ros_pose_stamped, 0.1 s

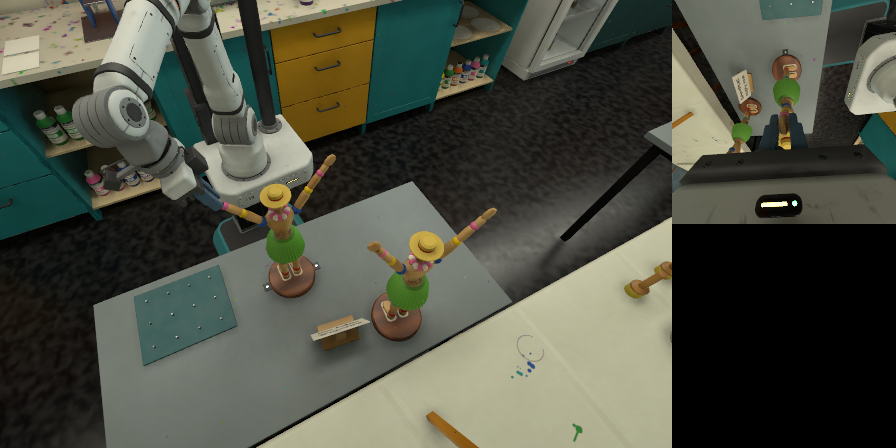R 452 -157 1152, 7 34 -94, -100 9 -4, 14. Base. Camera 924 -171 1662, -49 30 -82, 51 86 1
pose: {position: {x: 0.4516, y: -0.1567, z: 1.1517}, orientation: {x: -0.668, y: 0.723, z: 0.105, w: 0.144}}
gripper: {position: 0.0137}
base: {forward: 0.0000, left: 0.0000, turn_left: 0.000}

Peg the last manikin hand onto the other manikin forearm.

pose: {position: {x: 0.4529, y: -0.1541, z: 1.1465}, orientation: {x: -0.668, y: 0.723, z: 0.105, w: 0.144}}
gripper: {position: 0.0000}
base: {forward: 0.0001, left: 0.0000, turn_left: 0.000}
